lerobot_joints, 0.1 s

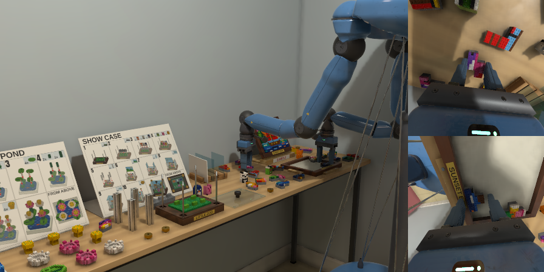R joints -24 -11 116 0 -104 112, 341 -104 40, 1 0 -100, 100 2 1, 53. L joints 0 22 74 0 -96 14, 569 213 34, 0 0 -100, -23 97 0, 39. Torso joints 661. Base. Camera -747 1731 603, 71 -67 -21, -69 -73 0
{"right_j1.pos": -23.6, "right_j2.pos": -11.3, "right_j3.pos": 115.5, "right_j4.pos": -0.5, "right_j5.pos": -103.8, "right_j6.pos": 112.4, "right_grip.pos": 56, "left_j1.pos": -0.4, "left_j2.pos": 21.8, "left_j3.pos": 74.1, "left_j4.pos": -0.3, "left_j5.pos": -95.8, "left_j6.pos": 13.9, "left_grip.pos": 41, "t1.pos": 661.0, "forward.pos": 0.0, "left.pos": 0.0, "turn_left.pos": 0.0}

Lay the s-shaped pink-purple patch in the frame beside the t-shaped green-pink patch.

{"right_j1.pos": -20.1, "right_j2.pos": -9.4, "right_j3.pos": 116.6, "right_j4.pos": -0.5, "right_j5.pos": -107.2, "right_j6.pos": 103.0, "right_grip.pos": 56, "left_j1.pos": -0.8, "left_j2.pos": 21.9, "left_j3.pos": 78.7, "left_j4.pos": -0.3, "left_j5.pos": -100.5, "left_j6.pos": 14.7, "left_grip.pos": 33, "t1.pos": 661.0, "forward.pos": 0.0, "left.pos": 0.2, "turn_left.pos": 0.0}
